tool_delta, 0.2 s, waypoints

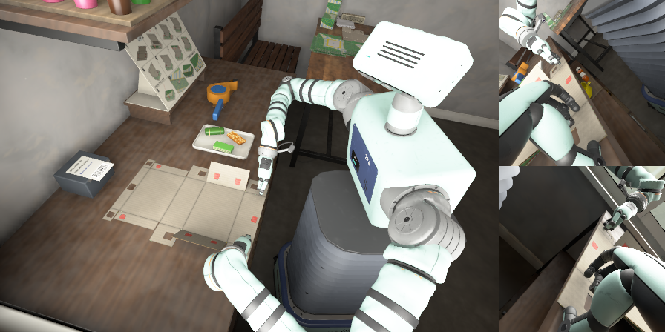R 103 722 600, -3 99 -10, -26 -10 -96, 30, tips 14 9 91, 13 67 92, 5 36 62. L 36 722 348, 3 99 10, -26 11 -96, 30, tips 14 -9 91, 13 -67 92, 5 -37 63. Base. Camera 725, 6 71 70, 100 -8 0

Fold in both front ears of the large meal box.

R501504484489501500496t499504499i500501500m499500500 L501496484510500500497t499496499i500501500m500500500 B500500500
